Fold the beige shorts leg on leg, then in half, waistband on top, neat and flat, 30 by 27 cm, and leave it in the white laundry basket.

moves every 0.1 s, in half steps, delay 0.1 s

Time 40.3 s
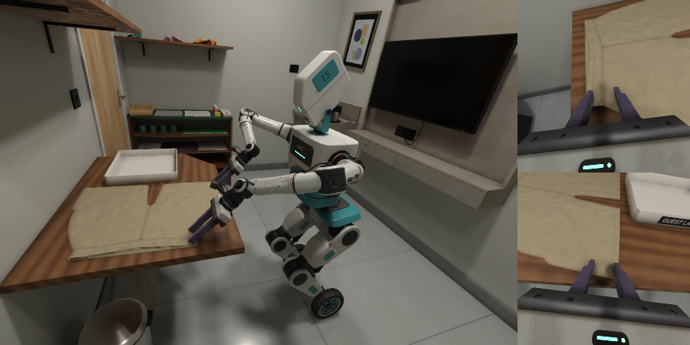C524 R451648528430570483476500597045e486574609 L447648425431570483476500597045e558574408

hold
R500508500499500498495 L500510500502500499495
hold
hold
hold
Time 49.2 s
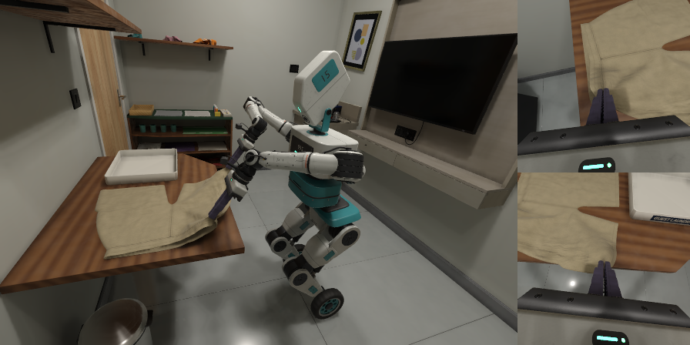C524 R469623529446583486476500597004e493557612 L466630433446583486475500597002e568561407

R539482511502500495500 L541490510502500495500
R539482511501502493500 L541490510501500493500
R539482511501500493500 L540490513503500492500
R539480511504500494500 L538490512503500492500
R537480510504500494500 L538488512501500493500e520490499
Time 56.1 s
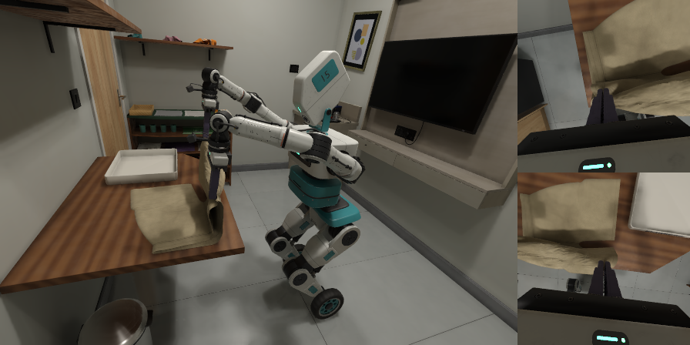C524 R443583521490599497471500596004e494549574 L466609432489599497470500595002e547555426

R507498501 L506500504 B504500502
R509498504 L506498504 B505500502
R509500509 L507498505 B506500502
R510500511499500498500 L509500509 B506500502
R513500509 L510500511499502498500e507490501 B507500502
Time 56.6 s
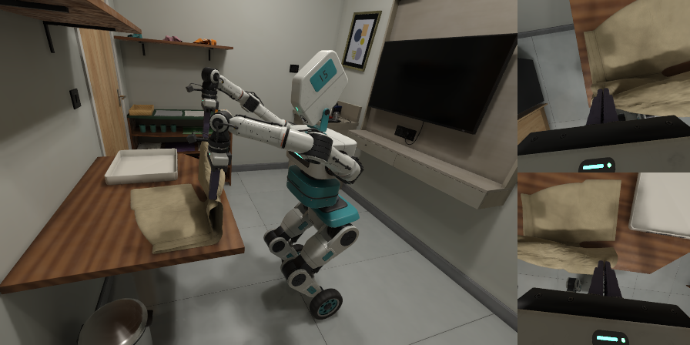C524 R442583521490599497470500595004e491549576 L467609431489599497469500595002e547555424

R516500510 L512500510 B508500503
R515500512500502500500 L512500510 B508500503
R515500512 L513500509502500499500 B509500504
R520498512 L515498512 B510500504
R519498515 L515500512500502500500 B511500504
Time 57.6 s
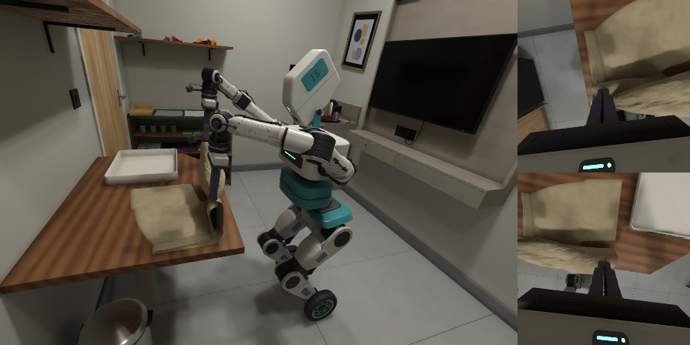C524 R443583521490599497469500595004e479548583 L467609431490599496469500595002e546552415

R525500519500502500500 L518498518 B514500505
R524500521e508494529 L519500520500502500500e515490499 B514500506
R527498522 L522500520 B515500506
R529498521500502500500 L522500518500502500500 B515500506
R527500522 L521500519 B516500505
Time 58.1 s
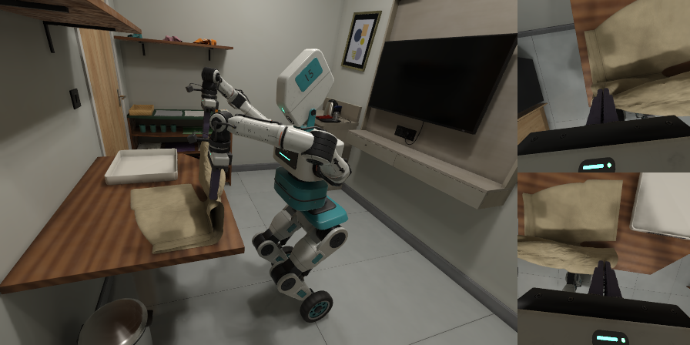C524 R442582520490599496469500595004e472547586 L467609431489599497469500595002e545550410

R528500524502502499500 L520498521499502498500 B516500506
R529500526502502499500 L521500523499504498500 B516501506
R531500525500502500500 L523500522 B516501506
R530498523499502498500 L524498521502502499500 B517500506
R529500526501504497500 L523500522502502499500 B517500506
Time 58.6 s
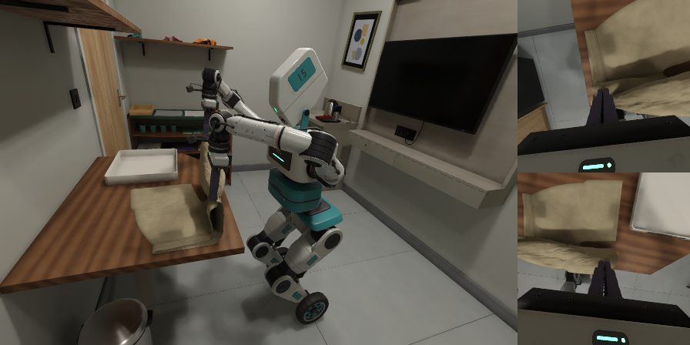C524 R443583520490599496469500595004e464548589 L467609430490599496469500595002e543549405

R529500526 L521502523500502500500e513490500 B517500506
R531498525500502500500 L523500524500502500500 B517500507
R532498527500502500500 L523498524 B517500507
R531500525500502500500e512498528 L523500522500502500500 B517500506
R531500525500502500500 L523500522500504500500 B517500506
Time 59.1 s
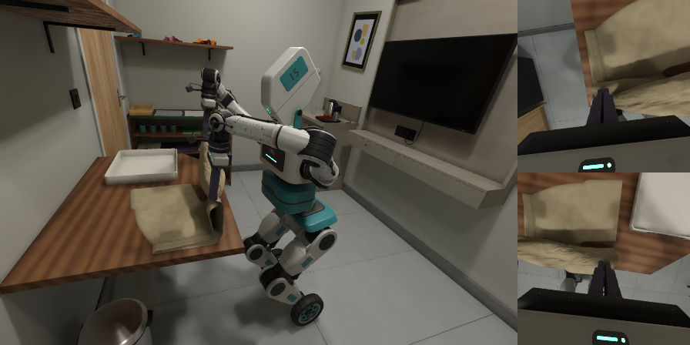C524 R442583520490599496469500595004e456549590 L467609431490599497468500595002e541547400

R531500525502502499500 L521500523 B517500506
R529500526502502499500 L521500523501502497500 B517500506
R529500526 L523500522501502497500 B517500506
R528500524499502498500 L522498520500504500500 B516500506
R530500523499504498500 L522498520 B516500506
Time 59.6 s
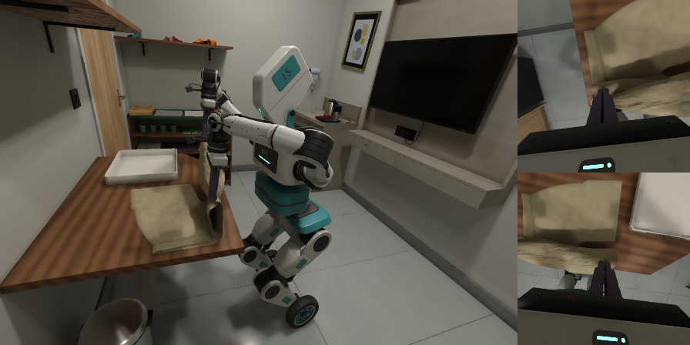C524 R442583520490599497469500595004e448549590 L466609431490599497469500595002e538546395

R530498523 L520500521500502500500 B516500506
R527498522502502499500e513496520 L520500521e509490504 B515500506
R525500523502502499500 L519500520500502500500 B515500506
R527500522500502500500 L519498520500504500500 B514500505
R524500521500502500500 L517500520 B514500505
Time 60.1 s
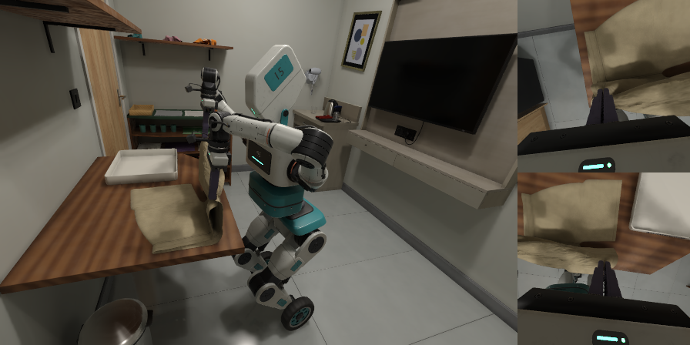C524 R442583520490599497469500595004e441549589 L466609431489599496469500595002e536545391

R524500521500502500500 L518500518 B514500505
R523500519 L517500516500502500500 B513500505
R522500518502502499500 L515500517 B512500505
R522498518 L515500517502502499500 B512500504
R520498517500502500500 L514500515 B512500504
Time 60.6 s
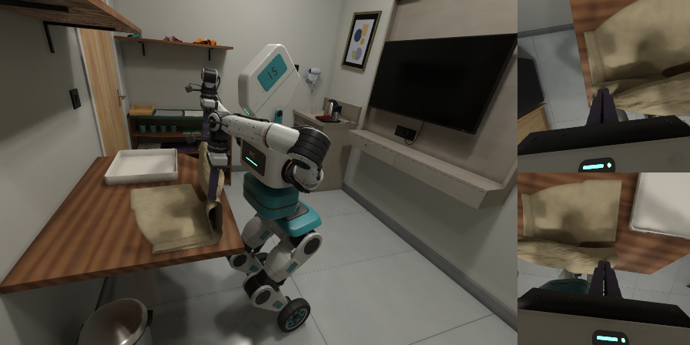C524 R442583521490599497470500595004e435550588 L466609431490599496469500595002e533544388

R517500516 L514500515500502500500 B511500504
R517500516500502500500 L514498513 B510500504
R517500516 L513498512499502498500 B509500503
R516500514e511498512 L511500512 B508501503
R513500512502502499500 L508500512500502500500e505492506 B508501503
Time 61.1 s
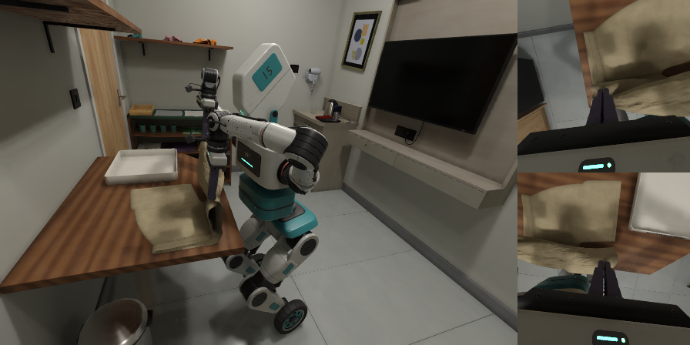C524 R442583521490599496470500595004e431551587 L466609431490599497470500595002e530543385

R513498509 L509500509 B507500503
R512500510 L507500510 B506499502
R508500512 L505500511 B505500502
R507500510 L505500509500502500500 B505500502
R507500505500502500500 L505500504 B504500502
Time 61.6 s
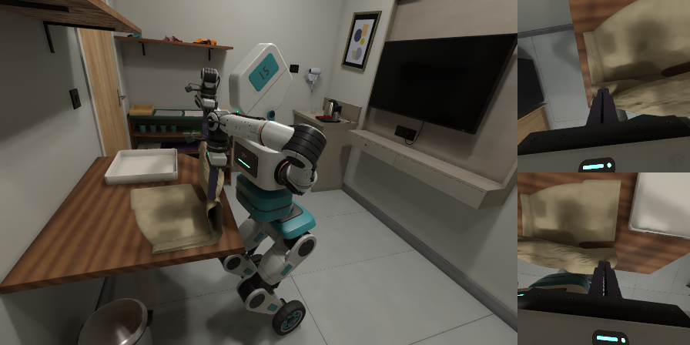C524 R442583521490599497470500595004e428551586 L465609431490599497470500595002e529542384

R507500505 L504500503 B503500501
R505498504 L504498503 B502500500
R504498503
R501500502 L499500503
L501500502
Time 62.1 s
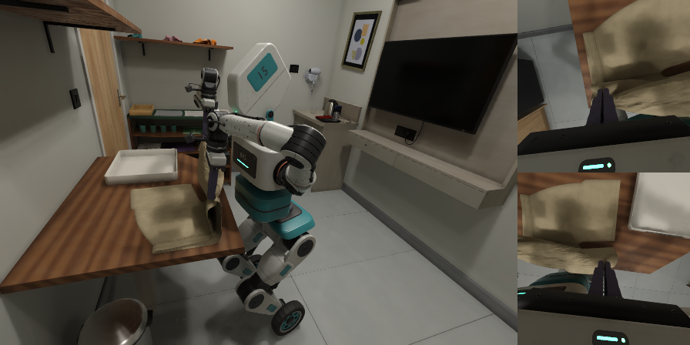C524 R442583521490599497470500596004e427551586 L465609431490599497470500595002e529542384

hold
hold
hold
hold
hold
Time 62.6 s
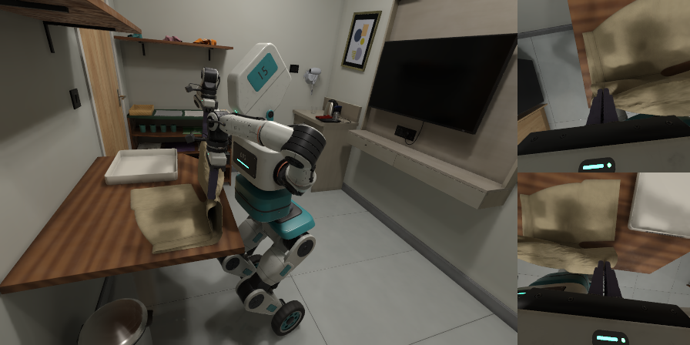C524 R442583521490599497470500596004e427551586 L465609431490599497470500595002e528542384

hold
hold
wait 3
R483502493501500497500 L490500498501500497500
R466504486503500492500e490506494 L479502495503500492500
R455508482503500489500e491504491 L473506491503500489500
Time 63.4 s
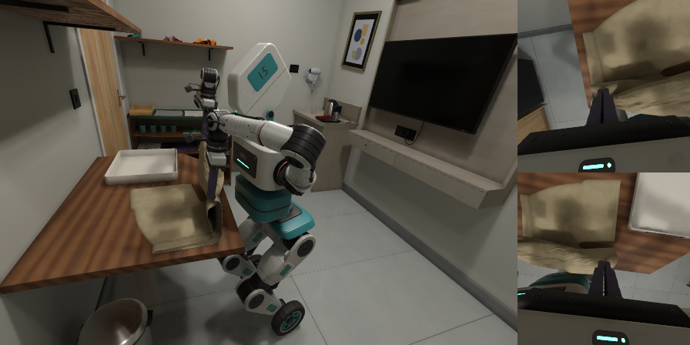C524 R441583521491600497470500596004e427552586 L465609431490599497470500595002e528542384

R452510482503500492500e487506488 L473506491503500489500
R450512481503500492500e484508486 L471508492502500490500
R447514480503500489500e484508481 L469510491503500489500
R446518478505500488500e482508478 L468510490503500489500
R443520477505500488500e481506476 L469510491504500487500
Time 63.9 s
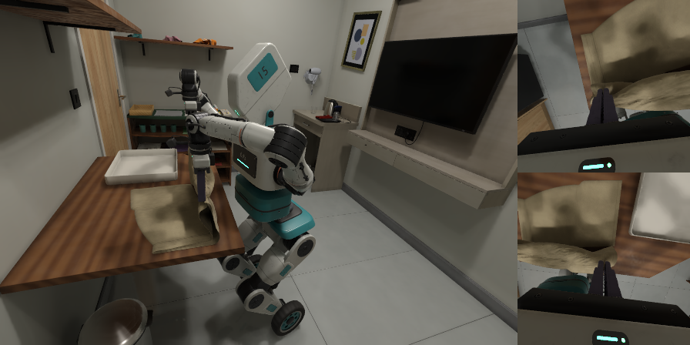C524 R427586516502600500471500596004e423553582 L457611429502600500470500595002e517544386

R443522477503500487500e488496477 L469512491504500487500
R443524477503500487500e495488478 L468516490504500487500
R441528476503500489500e497484472 L468518490503500489500
R438532475503500492500e495484469 L466520490502500490500
R439538477504500494500e489496465 L466522490502500490500
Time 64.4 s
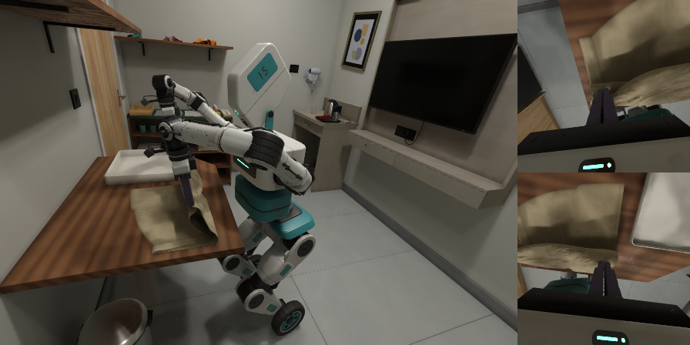C524 R411593510515599505471500596004e419552574 L448615427514599505470500596002e505548389

R441542476504498494500e480508461 L466526490503500492500
R441548476501498493500e475516459 L467530488503500492500
R442550478501500493500e476518458 L468530490504500491500
R444554479503500492500 L470532490503500489500
R449554479503500492500 L473532491502500490500
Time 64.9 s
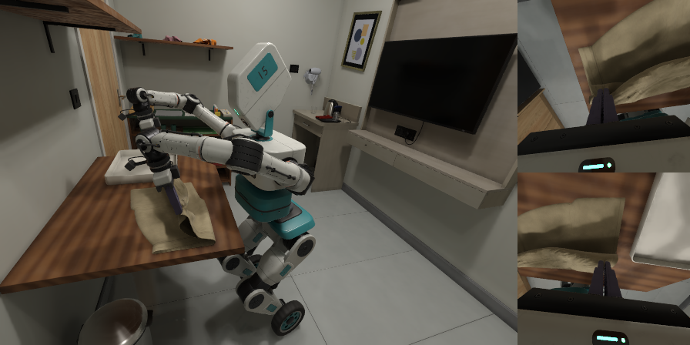C524 R394605504524597507470500595004e414554563 L438622424524597508471500596002e493555394

R454554481504500494500 L476532492501500493500
R458552483502500495500 L476530492501500493500
R461552484502500495500 L478530493503500492500
R464554487502500495500 L479530495504500494500
R467554488502500495500 L481530494502500495500
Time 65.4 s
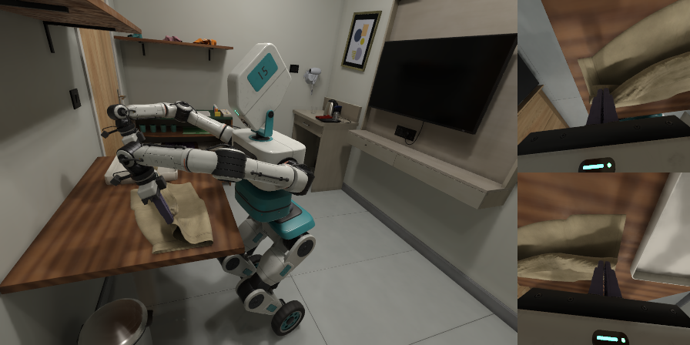C524 R381620499531595509470500596004e408562550 L431631422532594510471500596002e483564399

R470552489503500496500 L484528495501500493500
R473550491501500497500 L487528496501500493500
R476546492501500497500 L487526496502500495500
R480542492500500496500 L488524495502498495500
R483538493503500496500 L491522496
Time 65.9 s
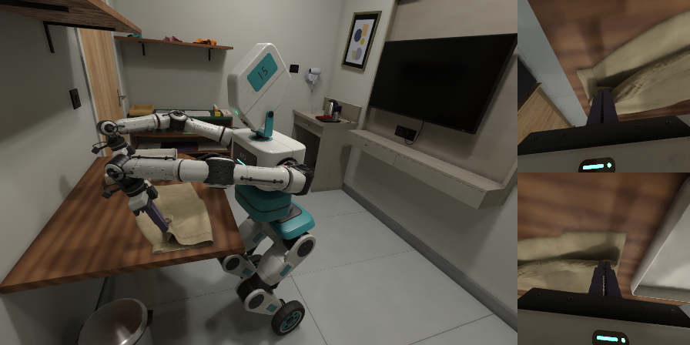C524 R373634496536593511471500596004e405572539 L427639421538592512471500596002e476573405

R489522497 L495512498499500498500
R496506497 L498502501
L501500502500500500500
R500500500 L500500500
hold
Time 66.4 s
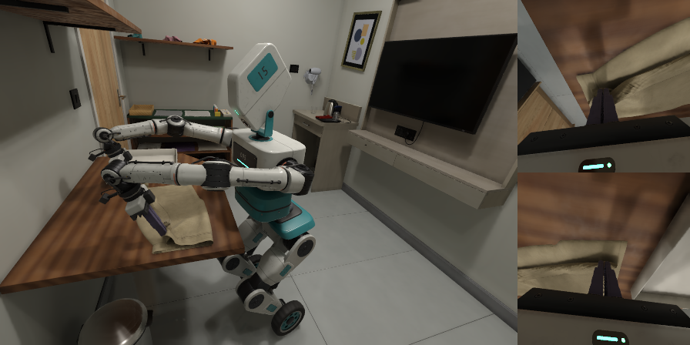C524 R371639495537592512471500596004e404576534 L426642420540591512470500595002e474576408

hold
R497504499 L498504501
R493510499 L496508500502500499500
R493514499 L493510499
R493514499 L493510499499500498500
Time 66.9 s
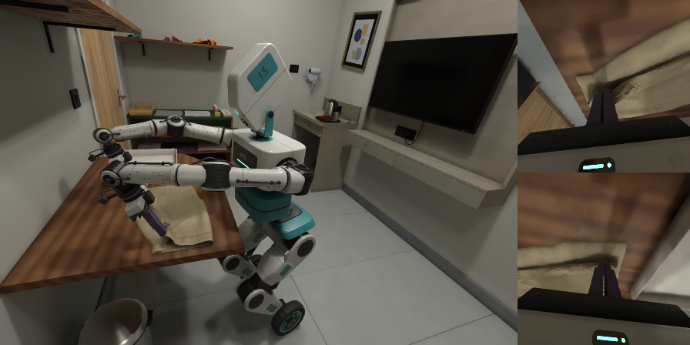C524 R370640495537592512471500596004e404577533 L425643420540591513470500595002e473577409

R491516500 L493510499499500498500
R491516500 L493510499
R491514500497498499500 L495510498
R493510499 L495508498502500499500
R497506499500500500500
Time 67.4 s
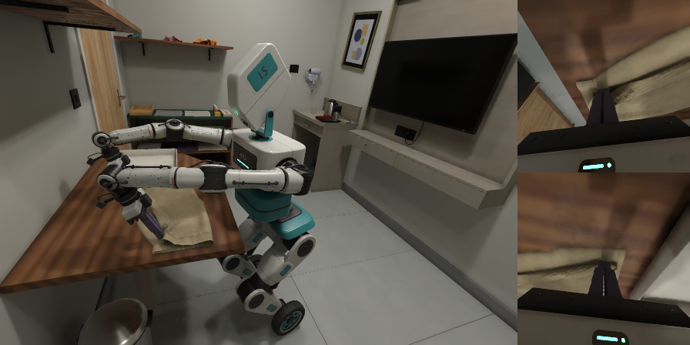C524 R368645495538592511470501595004e404580531 L424645420541590513470500595002e471581413

hold
R500500500
hold
R497500499500500500518 L500500500500500500520
R497498499499500503500 L497500499497500499500
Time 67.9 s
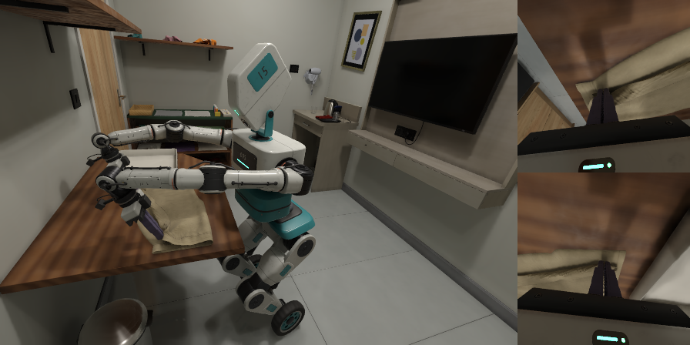C524 R368645495538592511470501595004e404581530 L423646420542590514471499596002e470582414

R497498499500500504500 L496498500
hold
R500500500501500502500
hold
R497500499498500501506 L499500498499500503506
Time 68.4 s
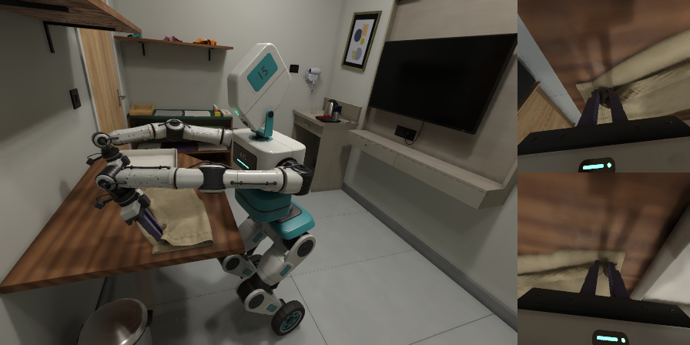C524 R367645495535593511470500595022e404580531 L423646420542590513470500596022e469583416

R489496497498500505500 L492498497496500506500
R484492495497500511507 L484492495497500511506
R482492496496500513500 L481490494496500513500e512472485
R481492494496500513505e501478515 L481490494497500515506
R483492493496500513500 L481492494497500515500
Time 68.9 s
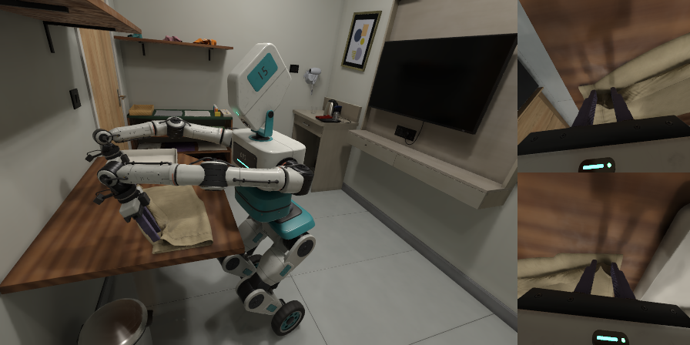C524 R364644494528596509470500595040e404577534 L419644419534593510471501596041e471579413

R482488491496500513504 L481490494497500515503
R481480494496500513500 L480480497495500516500
R481468494496500513503 L480468497495498516503
R483464493496500513500 L482464496495500516500
R483466493494500514503 L481464494495500516504
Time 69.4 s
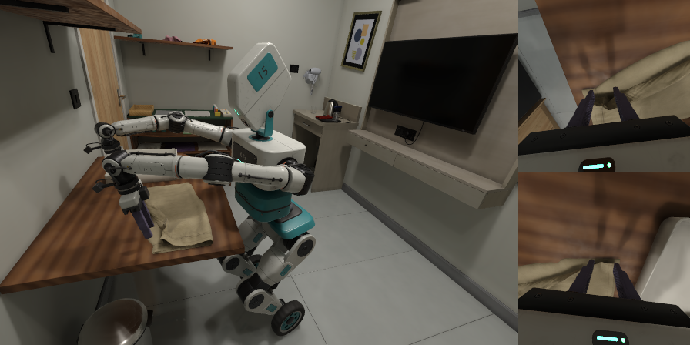C524 R358638492515599505470499595047e405572537 L414639418520598506470501595046e475571408

R483466493494500514500 L480466497497500515500
R483466493496500513500 L483468497496500513500
R490480494497500508500 L489480497497500508500
R497494499
L500500500500500500500
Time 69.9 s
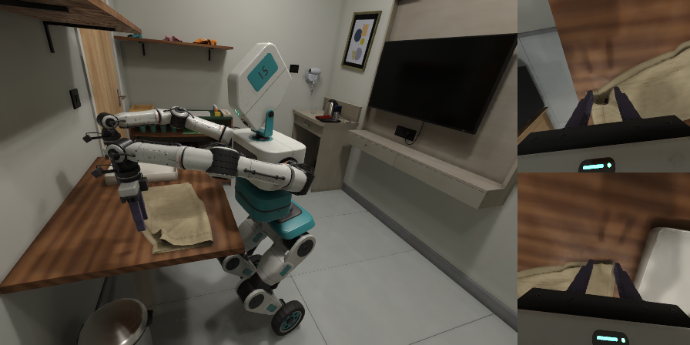C524 R355630490505600502470500595050e406567541 L410631417508600502470500595050e479565405

hold
hold
hold
hold
R511500490500500500503 L513502516499500503500e512482492
R523502479501500502504 L526502534499500503504e524470486
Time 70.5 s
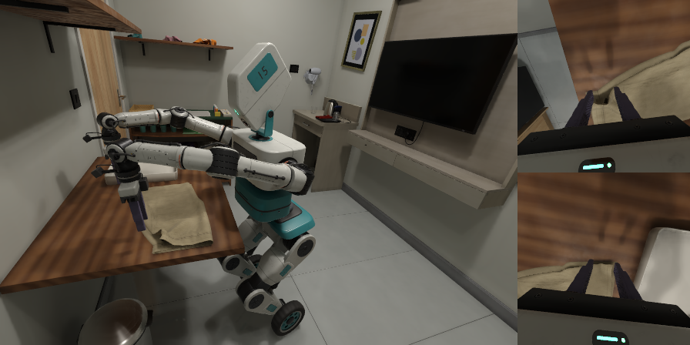C524 R355630490505600502470500596050e406566541 L410631417508600502470500595050e479564405

R531500473499498503500 L535498543499498503500
R535500471499498503507 L538498548499498503506
R537500468 L539500554500498504500
R542500463498498501500e506484495 L542500560500498504509
R544502459497498504500 L543500563500498504500
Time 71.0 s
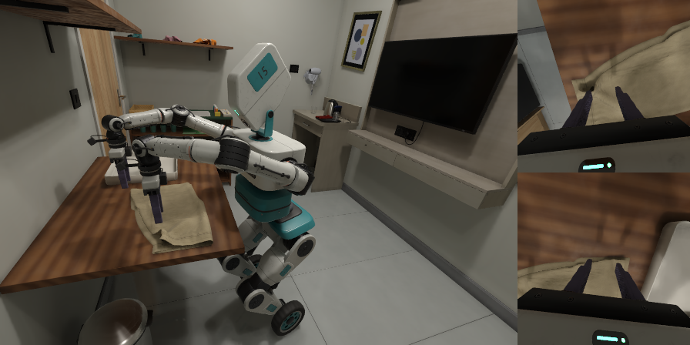C524 R364631482503600502469499595057e407564542 L421631430504600501469500595059e486557401

R548504458499498503506 L543500566500500504503e516470505
R549502455498498501500 L542502569500500504500
R550504457498498501500 L542502569499498503500
R550508457498498501500 L539506568499498503500
R550512457500496500504 L537510569500496500504
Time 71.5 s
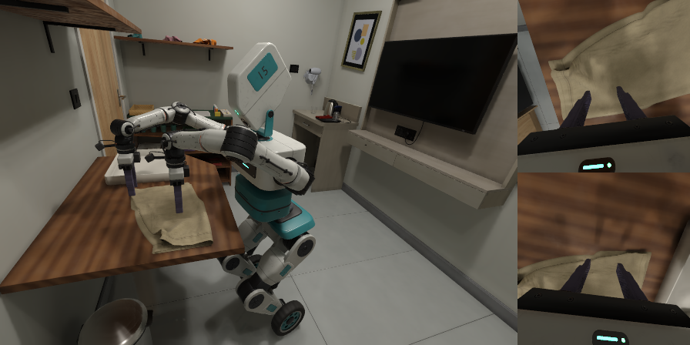C524 R377632470500600500468500595063e408561538 L433632449500600499467500595062e490549402

R551518458 L535516565e492486529
R549522459500498500500 L533520564502498499500e490488532
R544524462500496500500 L528524560500496500500e487494531
R540524464499496498503 L525524554500496500504e484496531
R537522468 L522524547502498499500e485498528
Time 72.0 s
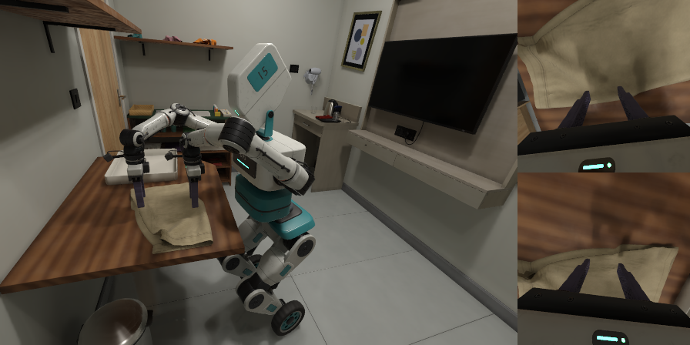C524 R390637458500600501465499593070e410561531 L442637466500600499464501593071e488546411

R532520475498498501500 L518520540
R520512486 L510512524
L502504508
R499500498
hold
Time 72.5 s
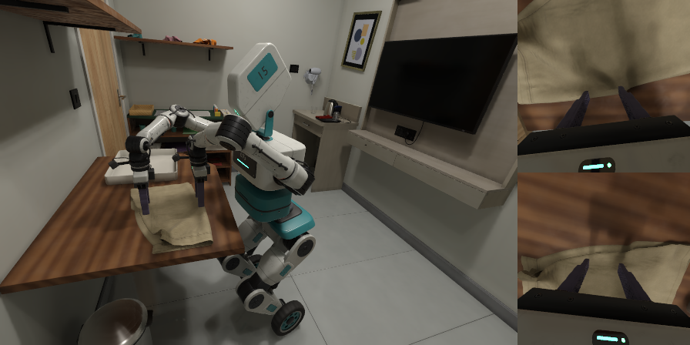C524 R396640454500600500464500593070e410562527 L445641473500600500464500593070e485545416

R500502500 L500502500
R500508500 L500508500
R500518500 L500516500
R500522500 L500520500
R500522500 L500522500
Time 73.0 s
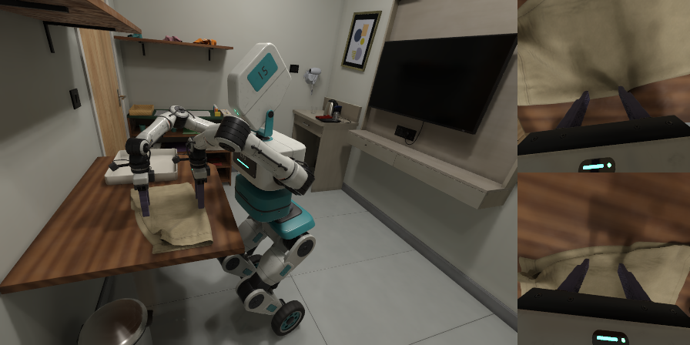C524 R396643453500600500464500593070e410563526 L445643473500600500464500593070e484546416

R500522500 L500522500
R500520500499500498500e500502496 L500520500
R500512500e501500497
L500502500
hold
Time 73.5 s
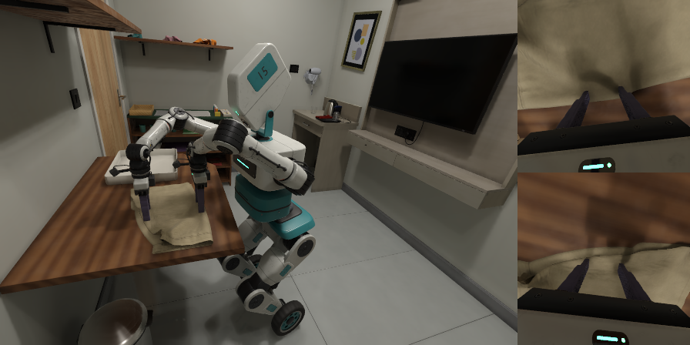C524 R396648454501600500464500593070e409564526 L445648473500600500464500593070e483548416

hold
R500500500 L500502500
R500502500 L500506500
R500504500 L500508500
R500506500 L500508500500498500500
L500506500
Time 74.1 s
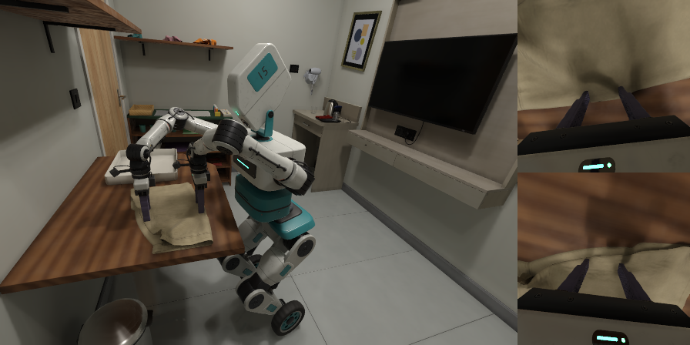C524 R396648454500600500464500593070e409565526 L445649473500600500463500593070e482549416

R500504500 L500506500
R500504500 L503506501
R500504500 L503506501
R500504500
R500504500
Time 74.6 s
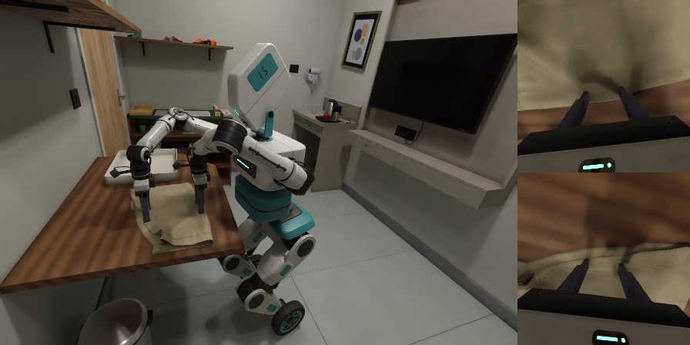C524 R396649453500600500464500593070e409565526 L445649473500600500463500593070e482549416

R500504500 L503506501
R500506500 L503508501
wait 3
R500506500
R500506500500500500495 L502508499500500500494
hold
hold
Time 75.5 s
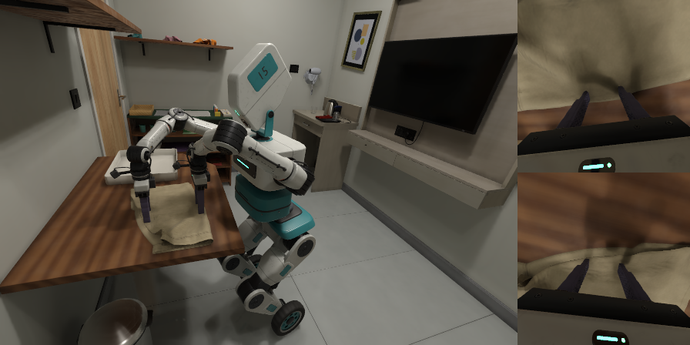C524 R396650453500600500464500593070e409565526 L445649473499600500463500593070e482549417

hold
R500508500502500499497
hold
R500506500500500500496 L504508498499500498494
hold
